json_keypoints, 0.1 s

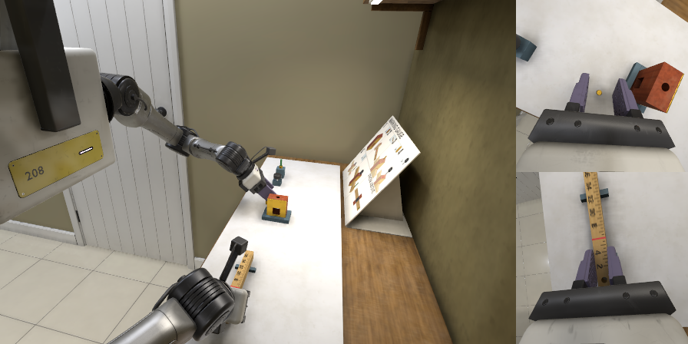R 456 -40 49, 0 69 -72, 100 1 0, 19. L 439 391 67, 65 25 -71, 35 -93 0, 40. Base. Camera 603 -438 526, -22 88 -42, 97 25 3
{"right": {"points": [456.1, -123.0, 135.4, 436.0, -40.1, 48.8, 475.3, -39.8, 48.9]}, "left": {"points": [360.4, 361.0, 152.5, 449.7, 362.7, 66.8, 428.3, 419.0, 66.8]}, "base": [0.0, 0.0, 0.000]}

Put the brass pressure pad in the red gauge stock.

{"right": {"points": [455.9, -123.1, 135.6, 445.5, -40.1, 49.1, 465.5, -39.9, 49.1]}, "left": {"points": [362.9, 361.7, 136.8, 449.0, 370.4, 50.8, 433.5, 411.8, 50.8]}, "base": [-0.2, 0.0, 0.000]}
